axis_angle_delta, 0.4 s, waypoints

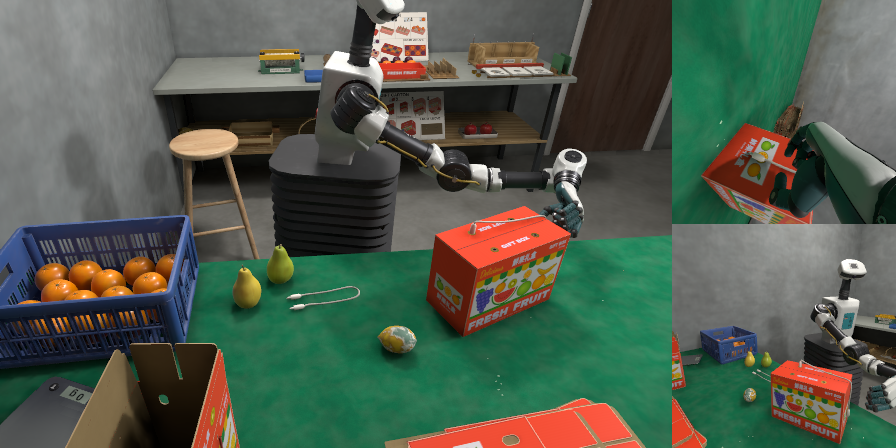R 567 -358 129, -72 -52 -46, 59 -81 -1, 13, tips 18 27 106, 18 67 108, 6 43 74, -10 40 66, -21 40 59. Base. Camera 188 -1394 781, -13 83 -55, 99 15 0

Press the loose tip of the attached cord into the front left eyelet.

position: -0.8 -0.3 -0.6; rotation: -0.21 0.18 -0.96 0.9; gripper: 1.4; thumb: 0.0 0.0 0.0; index: 0.0 0.1 0.0; middle: 0.0 0.0 0.0; ring: 0.0 0.1 0.0; little: 0.0 0.0 0.0
